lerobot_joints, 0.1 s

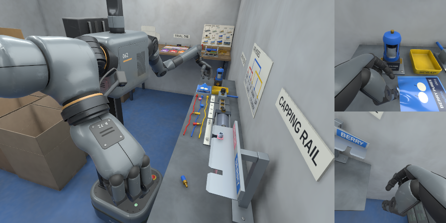R joints 125 137 -115 111 -96 67 -164, 434 -494 1091, -1 -1 -100, 95 -31 -1, 13, tips 17 26 123, 25 67 125, 6 44 75, -13 40 67. L joints -10 42 57 85 71 -92 -1, 331 666 906, 14 -55 -82, -88 -45 15, 13, tips 17 -26 123, 25 -67 125, 6 -44 75, -13 -41 67. Torso joints 644. Base. Camera 564 -643 1358, -33 79 -51, 91 41 3
{"right_j1.pos": 124.9, "right_j2.pos": 137.1, "right_j3.pos": -115.4, "right_j4.pos": 110.8, "right_j5.pos": -96.2, "right_j6.pos": 67.2, "right_j7.pos": -164.3, "right_grip.pos": 13, "right_thumb_x.pos": 16.8, "right_thumb_y.pos": 25.9, "right_thumb_z.pos": 123.5, "right_index_x.pos": 25.3, "right_index_y.pos": 66.5, "right_index_z.pos": 125.0, "right_middle_x.pos": 5.6, "right_middle_y.pos": 43.9, "right_middle_z.pos": 74.8, "right_ring_x.pos": -13.1, "right_ring_y.pos": 40.2, "right_ring_z.pos": 66.7, "left_j1.pos": -10.2, "left_j2.pos": 42.5, "left_j3.pos": 56.8, "left_j4.pos": 84.9, "left_j5.pos": 70.8, "left_j6.pos": -92.3, "left_j7.pos": -0.6, "left_grip.pos": 13, "left_thumb_x.pos": 17.2, "left_thumb_y.pos": -26.0, "left_thumb_z.pos": 123.2, "left_index_x.pos": 25.3, "left_index_y.pos": -66.7, "left_index_z.pos": 124.6, "left_middle_x.pos": 5.6, "left_middle_y.pos": -43.6, "left_middle_z.pos": 74.9, "left_ring_x.pos": -13.1, "left_ring_y.pos": -40.7, "left_ring_z.pos": 66.7, "t1.pos": 644.3, "forward.pos": 0.0, "left.pos": 0.0, "turn_left.pos": 0.0}

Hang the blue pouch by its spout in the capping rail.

{"right_j1.pos": 124.9, "right_j2.pos": 137.1, "right_j3.pos": -115.4, "right_j4.pos": 110.8, "right_j5.pos": -96.2, "right_j6.pos": 67.2, "right_j7.pos": -164.3, "right_grip.pos": 14, "right_thumb_x.pos": 17.1, "right_thumb_y.pos": 25.7, "right_thumb_z.pos": 123.4, "right_index_x.pos": 25.6, "right_index_y.pos": 67.2, "right_index_z.pos": 125.1, "right_middle_x.pos": 5.6, "right_middle_y.pos": 44.1, "right_middle_z.pos": 74.3, "right_ring_x.pos": -13.2, "right_ring_y.pos": 40.3, "right_ring_z.pos": 66.2, "left_j1.pos": -10.3, "left_j2.pos": 41.5, "left_j3.pos": 56.3, "left_j4.pos": 84.6, "left_j5.pos": 70.5, "left_j6.pos": -91.5, "left_j7.pos": -1.4, "left_grip.pos": 13, "left_thumb_x.pos": 17.3, "left_thumb_y.pos": -25.9, "left_thumb_z.pos": 123.2, "left_index_x.pos": 25.8, "left_index_y.pos": -66.9, "left_index_z.pos": 124.7, "left_middle_x.pos": 5.6, "left_middle_y.pos": -43.5, "left_middle_z.pos": 74.2, "left_ring_x.pos": -13.2, "left_ring_y.pos": -40.7, "left_ring_z.pos": 66.8, "t1.pos": 644.3, "forward.pos": 0.0, "left.pos": 0.0, "turn_left.pos": 0.0}
